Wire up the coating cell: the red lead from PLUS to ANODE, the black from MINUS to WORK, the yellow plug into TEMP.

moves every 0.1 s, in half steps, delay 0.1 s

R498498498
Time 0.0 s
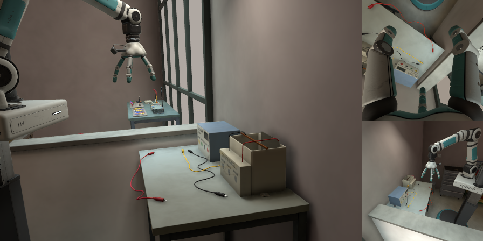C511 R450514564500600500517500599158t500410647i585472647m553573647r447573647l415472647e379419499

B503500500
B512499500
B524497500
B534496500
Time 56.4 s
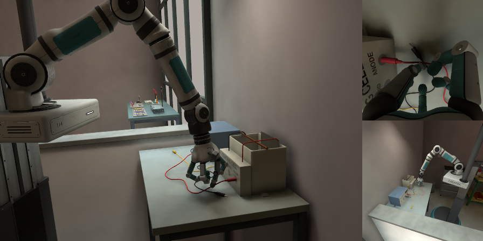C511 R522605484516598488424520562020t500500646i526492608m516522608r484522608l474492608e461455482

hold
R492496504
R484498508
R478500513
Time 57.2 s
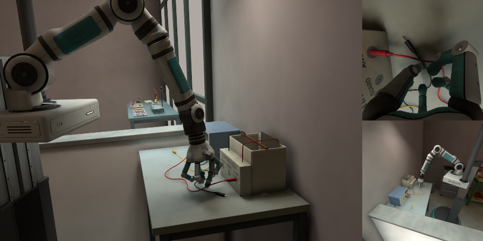C511 R516607488516598487424520562020t500500646i526492608m516522608r484522608l474492608e460455485

R496516500
R496508500500500500500
R496502504
R494502516500504500500t500500501
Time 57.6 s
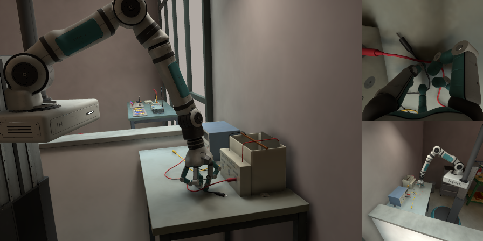C511 R516610489516598487424521562020t500500646i526492608m516522608r484522608l474492608e461457486

R495502526500510500500
R493502536500516500500
R491502540500518500500t500502499
R491504542500520500500t500503498
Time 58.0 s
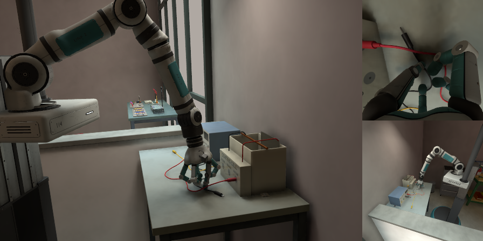C511 R515609494515598486429521567022t500497648i526492608m516522608r484522608l474492608e460457489

R493504540500520500500t500504497
R493504536502518502500t500505497
R493502530502516502500t500505497
R493492518500514500500t500505497
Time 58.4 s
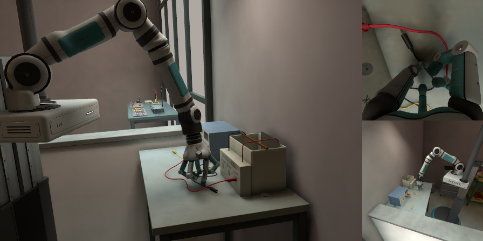C511 R514610503513598483440521577021t500498647i526492608m516522608r484522608l474492608e459459496

R494482504500510500500
R502476490502506500500t500501500
R505476478500504500500t500498501
R507482470
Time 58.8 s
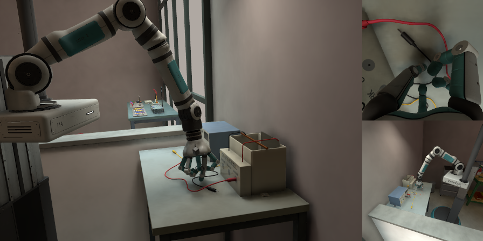C511 R514607504512598483445521581022t500502645i526492608m516522608r484522608l474492608e458457496

R505490470t500498501
R503496478
R502496486
hold
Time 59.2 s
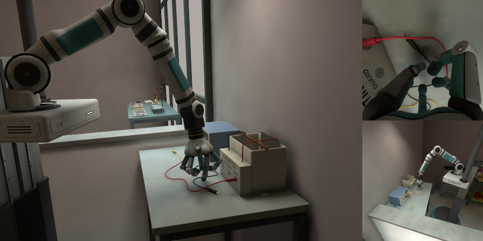C511 R515605498512598482446521581020t500500646i526492608m516522608r484522608l474492608e458456492

hold
R498498498
hold
hold
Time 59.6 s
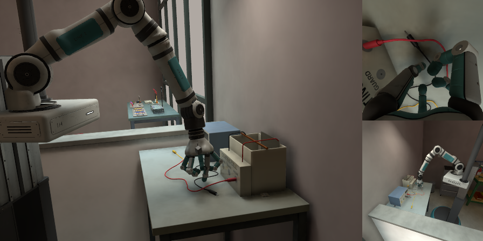C511 R515604498512598482446521581020t500500647i526492608m516522608r484522608l474492608e458455492

hold
hold
hold
hold
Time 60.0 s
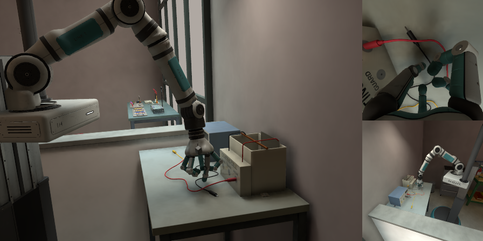C511 R515604498512598482446521581020t500500647i526492608m516522608r484522608l474492608e458455492

hold
hold
hold
hold
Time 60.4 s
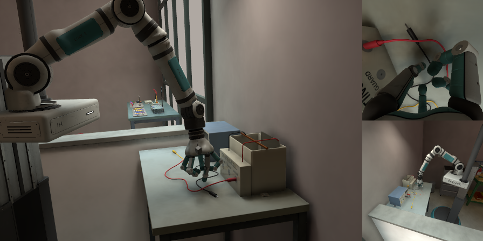C511 R515604498512598482446521581020t500500647i526492608m516522608r484522608l474492608e458455492

hold
R492498492502502500500
R483498483502504500500
R475502473500504500500
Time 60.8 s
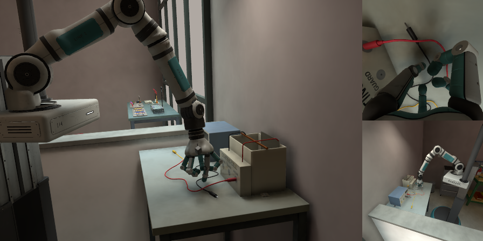C511 R515604497511598482446521582020t500500647i526492608m516522608r484522608l474492608e458455491

R471506467500504500500
R475512469502504500500
R483518477502504500500
R489520482
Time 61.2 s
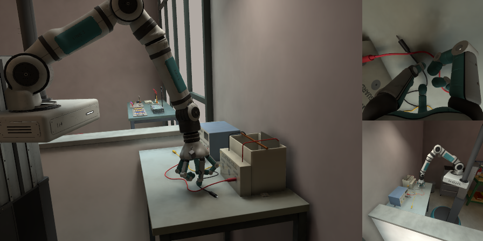C511 R510606491511598483449520584020t500500647i526492608m516522608r484522608l474492608e458454488

R498516486
R500508484
R499502478
R501498470
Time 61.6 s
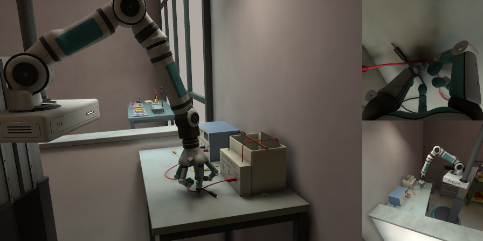C511 R509610488510598483450520584020t500500647i526492608m516522608r484522608l474492608e460456487

R501498464
R501498462
R503498462
R501496466
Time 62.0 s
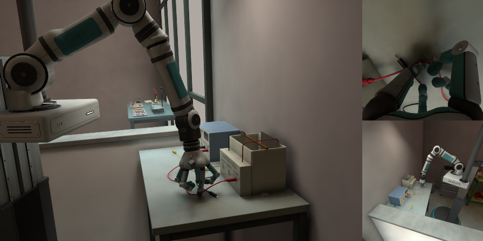C511 R510610480510598483450520584020t500500646i526492608m516522608r484522608l474492608e461456482

R499496472
R498488488
R500480504
R507476522
